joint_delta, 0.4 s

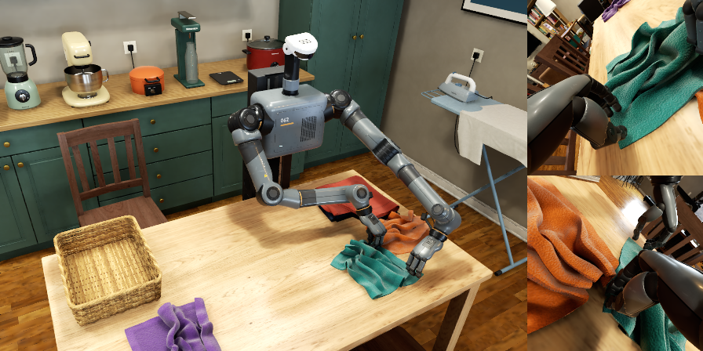R joints 38 4 -73 81 1 -73 71, 487 168 770, 1 -1 -100, 97 25 0, 1, tips 16 35 124, 24 52 125, 6 53 126, -13 49 122. L joints 55 28 -37 37 93 -69 -80, 681 200 787, 2 -6 -100, -20 98 -6, 26, tips 18 -27 123, 26 -69 124, 6 -70 124, -15 -71 121. Torso joints 656. Base. Camera 1459 -894 1915, -74 41 -53, 47 88 3

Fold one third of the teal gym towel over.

R500499500495502502499499t506538482i498480491m500487493r500499499 L513489499469499495485506t500505501i500498500m500499500r500499500 B500500500
